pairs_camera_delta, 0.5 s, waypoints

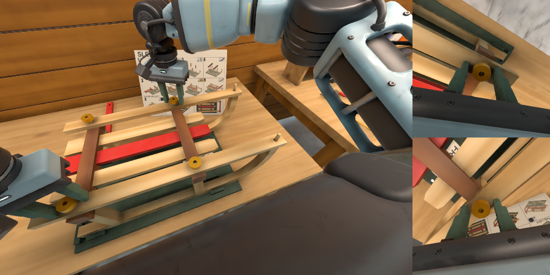R -109 -128 467, 0 62 79, -98 -16 13, 42. L -271 128 270, 0 62 79, -82 45 -35, 42. Base. Head -20 52. Camera 516, 0 -62 -79

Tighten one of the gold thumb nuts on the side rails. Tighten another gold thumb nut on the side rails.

R: position x=+0 y=+1 z=+0 rotation rx=-0.1 ry=-36.1 rz=-46.4 | L: position x=+0 y=+0 z=+0 rotation rx=+0.0 ry=-36.7 rz=-46.9 | base forward=+0 left=+0 turn_left=+0.0
